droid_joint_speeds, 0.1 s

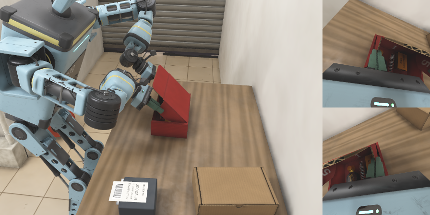R joints 109 30 -106 129 23 -94 114, 497 -101 130, 81 -4 -59, -11 -99 -9, 2. L joints 126 25 -123 130 29 -85 128, 494 105 134, 81 2 -59, 8 -99 8, 2. Torso joints 427. Base. Camera 604 -1030 799, -9 81 -58, 99 12 1

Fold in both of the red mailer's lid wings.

[-0.04, -0.03, -0.32, 0.07, -0.56, -0.10, 0.07, 1.00, -0.10, -0.12, -0.27, 0.05, -0.52, -0.27, 0.14, 1.00, -0.006, 0.000, 0.000, 0.00]
